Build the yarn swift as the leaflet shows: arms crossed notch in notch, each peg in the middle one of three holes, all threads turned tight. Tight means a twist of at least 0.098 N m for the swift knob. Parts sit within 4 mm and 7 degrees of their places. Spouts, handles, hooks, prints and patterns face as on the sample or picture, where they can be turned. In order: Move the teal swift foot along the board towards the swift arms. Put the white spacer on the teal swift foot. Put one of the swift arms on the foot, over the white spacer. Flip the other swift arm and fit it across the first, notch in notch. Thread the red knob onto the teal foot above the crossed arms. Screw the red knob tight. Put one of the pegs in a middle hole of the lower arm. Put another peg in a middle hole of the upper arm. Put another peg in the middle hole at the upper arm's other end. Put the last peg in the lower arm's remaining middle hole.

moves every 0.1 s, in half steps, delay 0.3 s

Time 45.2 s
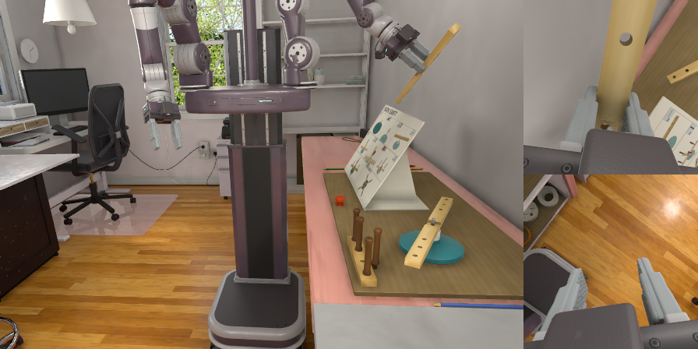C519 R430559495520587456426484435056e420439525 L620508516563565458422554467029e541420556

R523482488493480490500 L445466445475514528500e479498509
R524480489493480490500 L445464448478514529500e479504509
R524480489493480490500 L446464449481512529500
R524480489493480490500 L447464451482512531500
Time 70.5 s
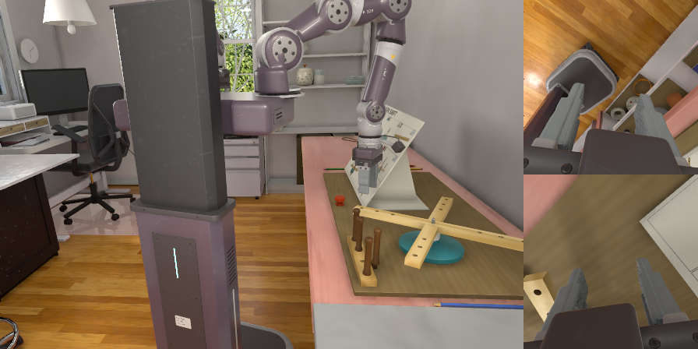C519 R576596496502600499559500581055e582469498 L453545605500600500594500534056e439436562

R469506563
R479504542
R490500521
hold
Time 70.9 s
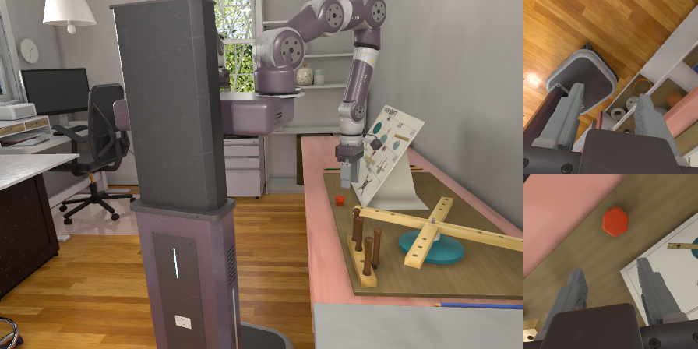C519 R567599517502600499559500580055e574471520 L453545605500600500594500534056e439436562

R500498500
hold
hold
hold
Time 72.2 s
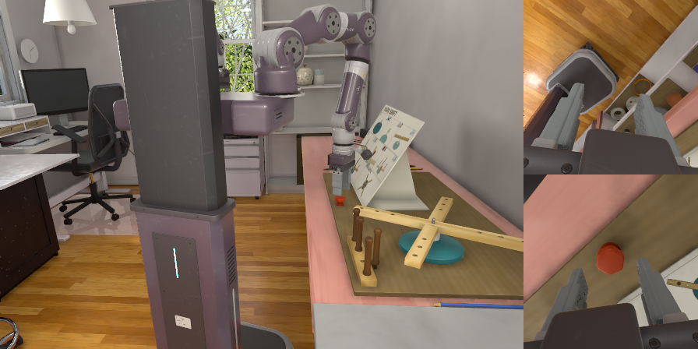C519 R562609523500600500560499580055e571482530 L453545605500600500594500534056e439436562

R499514498
R499506498
hold
hold
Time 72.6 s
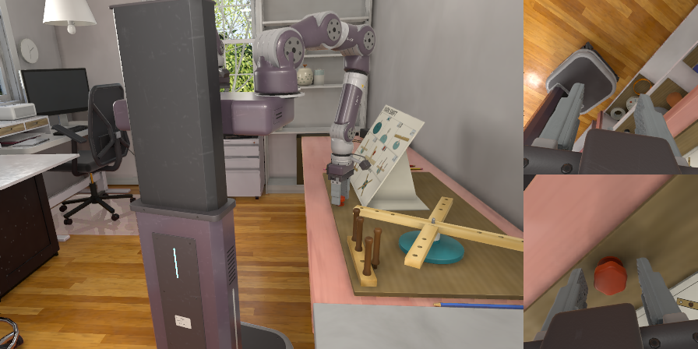C519 R562616524500600501560499580055e571490531 L453545605500600500594500534056e439436562

hold
R497498499500500500472
hold
hold
hold
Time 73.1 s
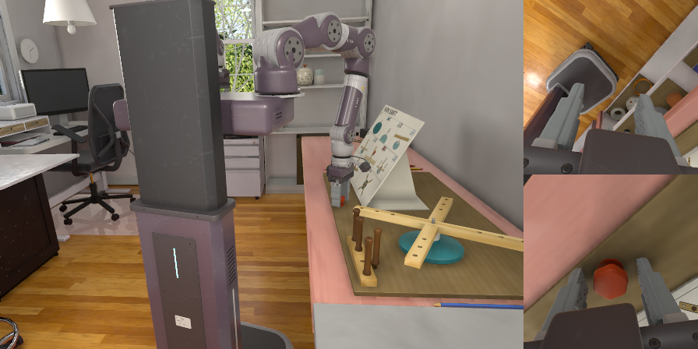C519 R562617523500600501560499580055e571491531 L453545605500600500594500534056e439436562

R499494498
R499486498500500500494
R499476498
R499464498
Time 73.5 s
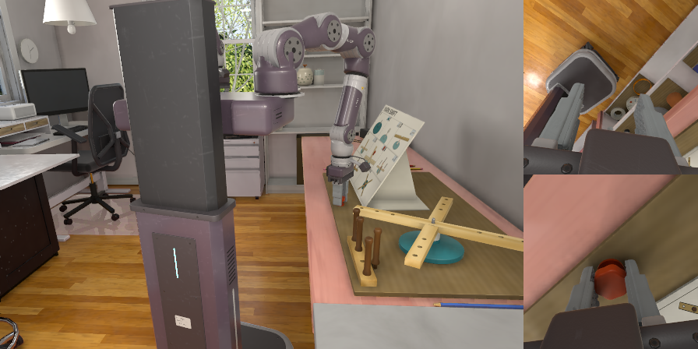C519 R562617524500600501560499580031e571491531 L453545605500600500594500534056e439436562

R502458492500504500500
R506460484500510500500
R515466471500518500500
R522474460500528500500
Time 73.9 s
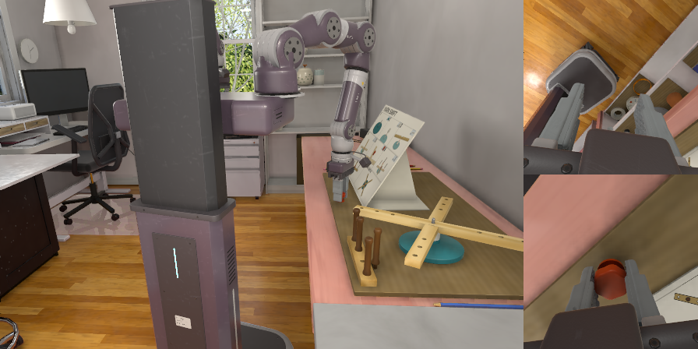C519 R562612523500600501560499580031e571486530 L453545605500600500594500534056e439436562

R526480452500534500500
R527482449500534500500
R527482447499534498500
R529482445497534499500
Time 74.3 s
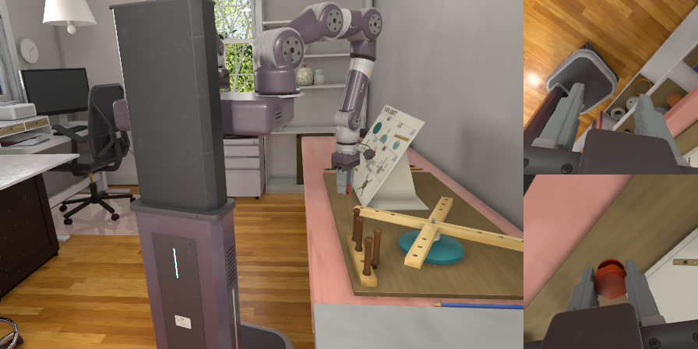C519 R565605518500600501571499571031e574478523 L453545605500600500594500534056e439436562

R531482442498536501500
R536482434500536500500
R540484426499534498500
R544484424497534499500
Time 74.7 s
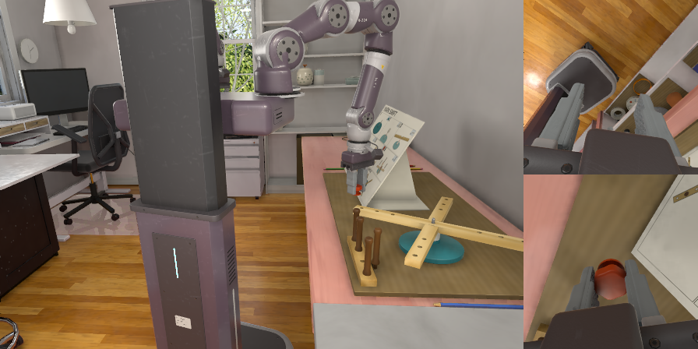C519 R572601506501600501587499550031e580474509 L453545605500600500594500534056e438436562

R544484421497536499500
R544484421499536498500
R544484424500534500500
R543484427498534501500
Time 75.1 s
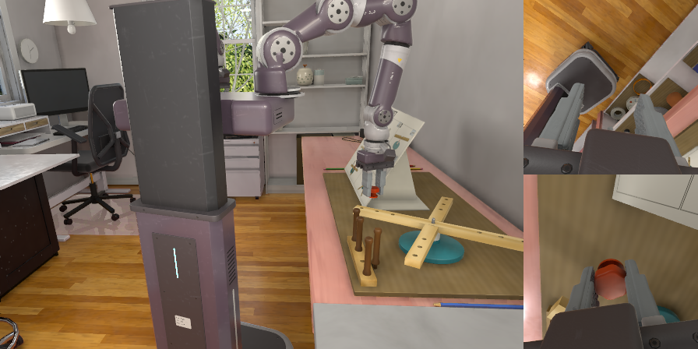C519 R581598490500600501597499525031e584471490 L453545605500600500594500534056e438436562

R539484432499536498500
R539482439499536498500
R537482443500534500500
R535482444500534500500
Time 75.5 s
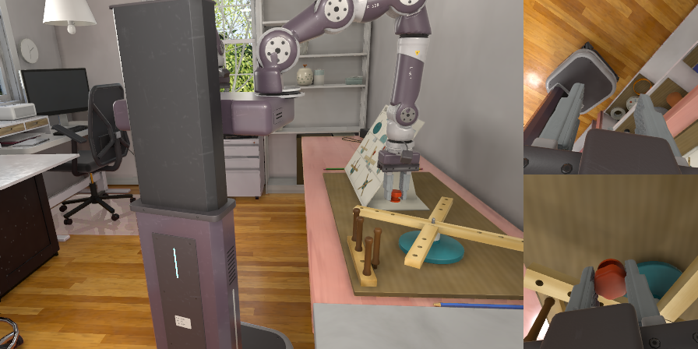C519 R589595475500600501600500502031e583468474 L453545605500600500594500534056e439436562

R532484446500534500500
R531484449500532500500
R525486458499526498500
R518488469499520498500
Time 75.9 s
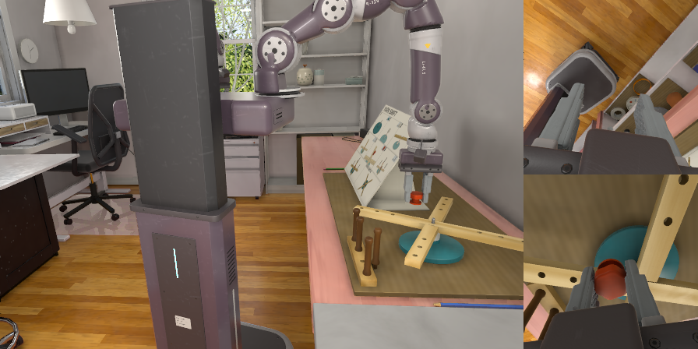C519 R599592460500600500596500472031e581466464 L453545605500600500594500534056e438436562

R510492482500512500500
hold
hold
hold
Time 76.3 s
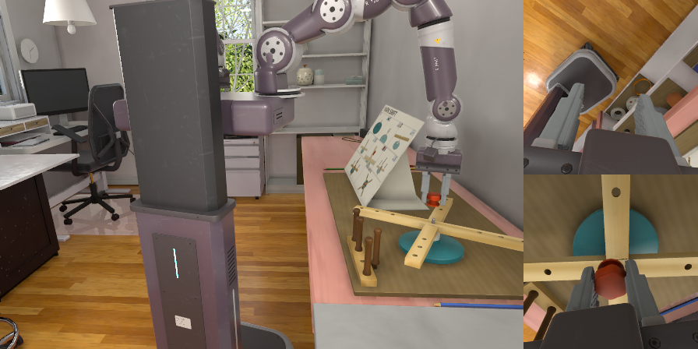C519 R604589451501600500588499453031e580466459 L453545605500600500594500534056e438436562

hold
hold
R497498502
hold
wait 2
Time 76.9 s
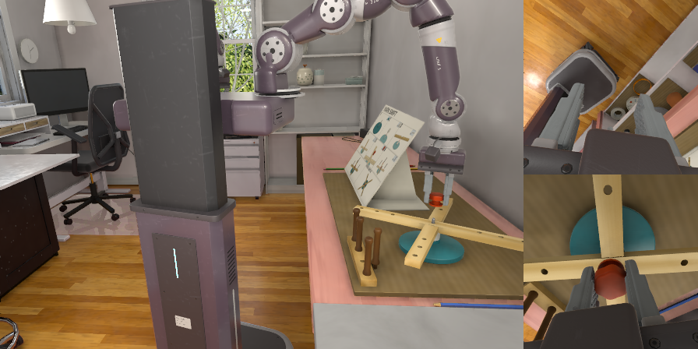C519 R605589450501600500587500451031e580466458 L453545605500600500594500534056e438436562

R495502496
R495506492
R490510485497500499500
R487514480
R489518483
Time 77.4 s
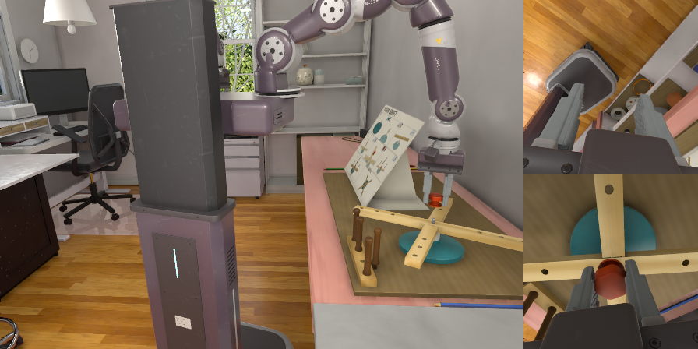C519 R604589450501600500588500452031e580466458 L453545605500600500594500534056e438436562

R494516487
R495514492500504500500
R496512498500510500500
R499512498500518500500
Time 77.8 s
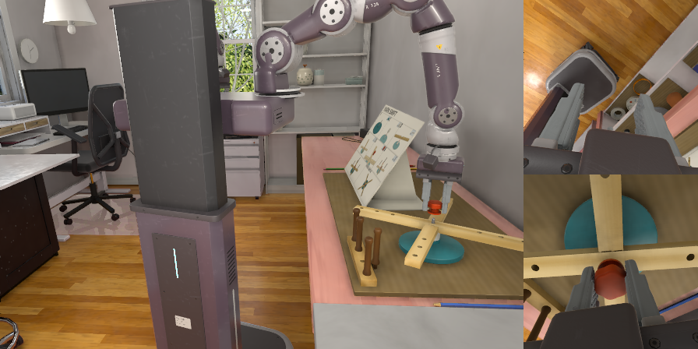C519 R603593446501600499587499452031e580469456 L453545605500600500594500534056e438436562

R499510498500524500500
R497510499499528498500
R498508501499528498500
R498506501500522500500
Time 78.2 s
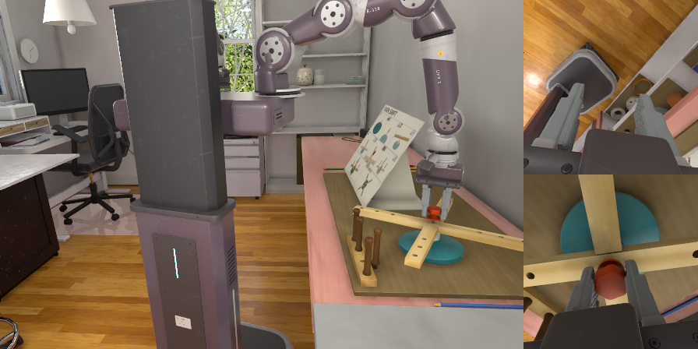C519 R602596446500600499582499443031e581472455 L453545605500600500594500534056e438436562

R497502499502514499500
hold
hold
R498502501500500500500
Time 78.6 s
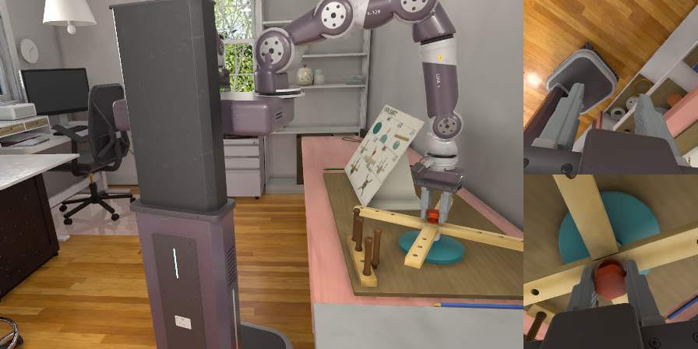C519 R602598446501600499570499429031e581474455 L453545605500600500594500534056e438436562

hold
hold
R498502501500530500500
R498502501500562500500
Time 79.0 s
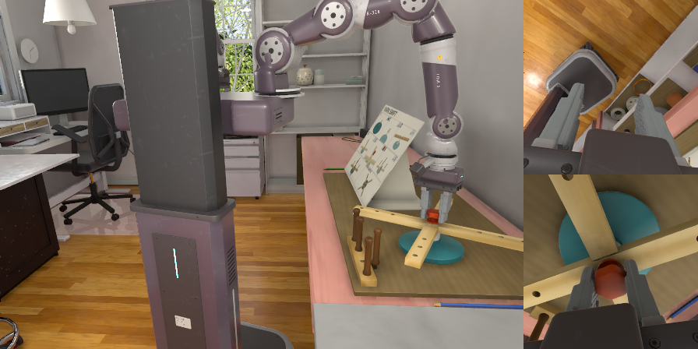C519 R602598446500600499569499428031e581474455 L453545605500600500594500534056e439436562

R497502499500584500500
R497502499500596500500
R499502498500602500500
R499502498500604500500
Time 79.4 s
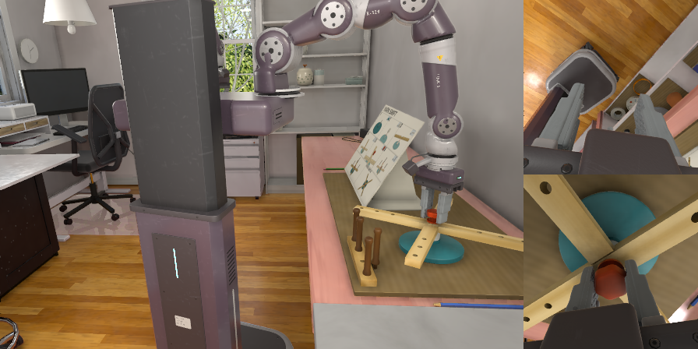C519 R602598446500600499544499410031e581474455 L453545605500600500594500534056e439436562

R499502498500602500500
R499502498500602500500
R499502498500604500500
R499502498500604500500
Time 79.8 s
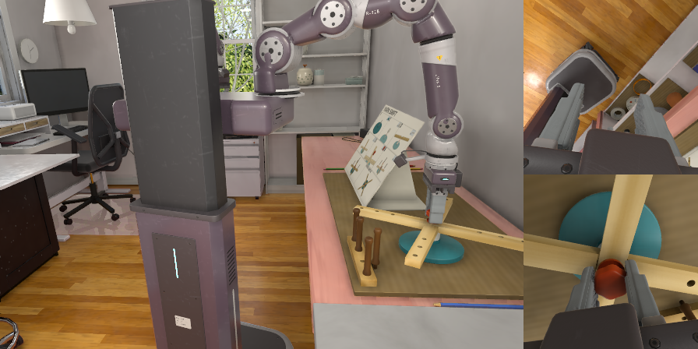C519 R602598446500600500469500405031e581474455 L453545605500600500594500534056e439436562

R499502498500604500500
R497502499500604500500
R497502499500602500500
R496502498500604500500
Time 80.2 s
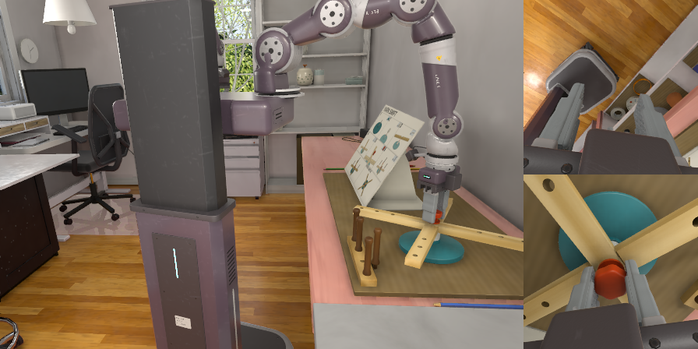C519 R602598446500600500411500454031e581474454 L453545605500600500594500534056e439436562

R496502498500602500500
R496500498500602500500
R496500498500604500500
R496500498500604500500
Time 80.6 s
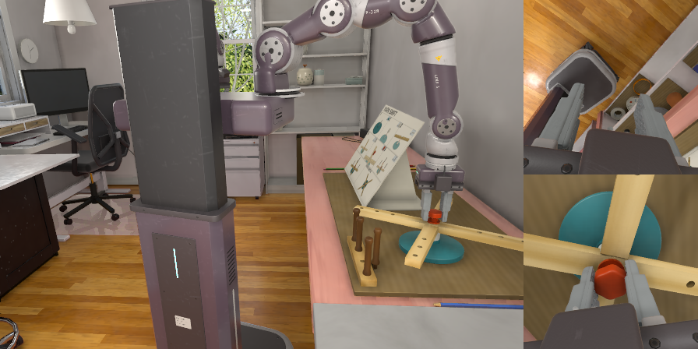C519 R603598446500600500402500521031e581474454 L453545605500600500594500534056e439436562

R497500499500604500500
R497500499500602500500
R497500499500590500500
R496500500500572500500
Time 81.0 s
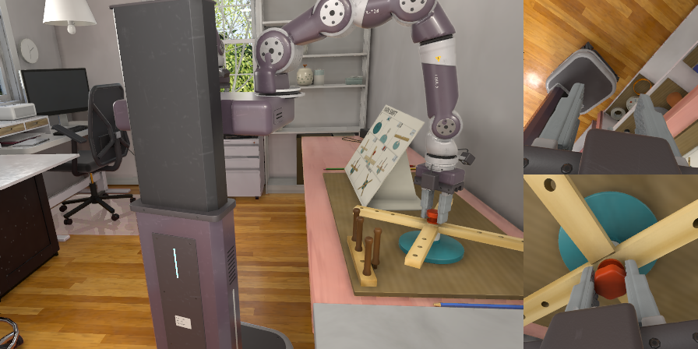C519 R603598446501600500453500589031e581474454 L453545605500600500594500534056e439436562

R496500500500542500500
hold
hold
R496500500500500500500
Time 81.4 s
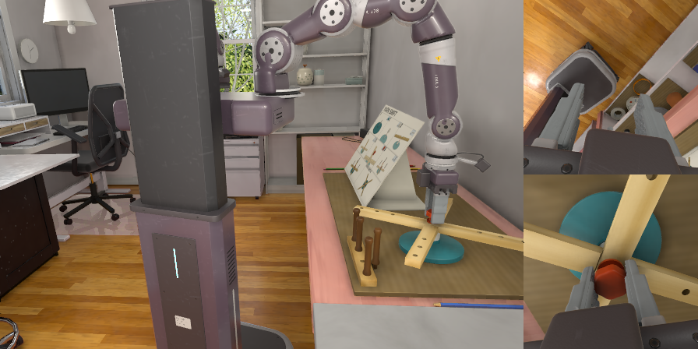C519 R603598446501600500512500599031e580474454 L453545605500600500594500534056e439436562

hold
hold
R496500500500500500513
hold
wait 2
